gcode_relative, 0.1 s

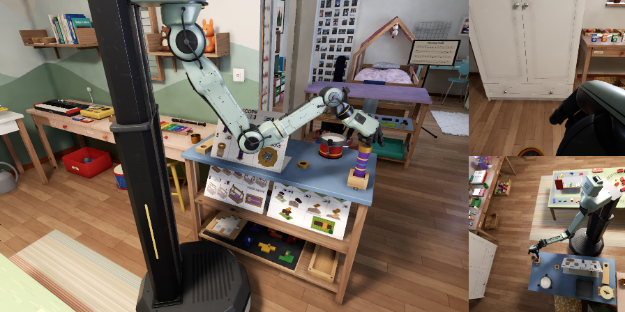R 783 -22 235, 42 35 -84, 60 -80 -4, 79, tips 19 -12 147, 20 120 150, 8 52 89, -13 48 80. Base. Camera 109 -903 665, 12 88 -46, 99 -15 -2

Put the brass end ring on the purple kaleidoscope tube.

G91 G1 X-11.5 Y6.3 Z1.0 A-0.5 B-0.5 C1.5 S71.0
M100 (thumb) 0.0 3.0 0.0
M100 (index) 0.0 -4.0 0.0
